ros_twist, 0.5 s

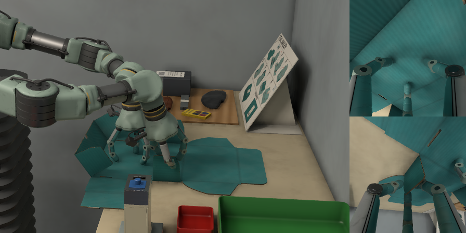R 671 -148 71, 30 23 -93, -2 97 23, 21, tips 0 -19 146, 15 9 145, -16 9 145. L 544 -12 17, 0 -1 -100, 16 99 -1, 75, tips 0 46 146, 40 -23 146, -39 -23 146. Base. Camera 723 -1578 707, -3 94 -34, 100 5 3

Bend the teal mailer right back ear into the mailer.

right_twist: {linear: {x: 0.001, y: 0.002, z: -0.005}, angular: {x: 0.00, y: 0.00, z: 0.00}}
right_gripper: {position: 0.016}
right_thumb: {thumb_x: 0.000, thumb_y: -0.009, thumb_z: 0.008}
right_index: {index_x: 0.010, index_y: 0.006, index_z: 0.011}
right_middle: {middle_x: -0.014, middle_y: 0.008, middle_z: 0.011}
left_twist: {linear: {x: 0.000, y: 0.000, z: -0.001}, angular: {x: 0.00, y: 0.00, z: 0.00}}
left_gripper: {position: 0.096}
left_thumb: {thumb_x: 0.000, thumb_y: 0.002, thumb_z: 0.000}
left_index: {index_x: 0.000, index_y: 0.000, index_z: 0.000}
left_middle: {middle_x: 0.000, middle_y: 0.000, middle_z: 0.000}
cmd_vel: {linear: {x: 0.000, y: 0.000}, angular: {z: 0.000}}
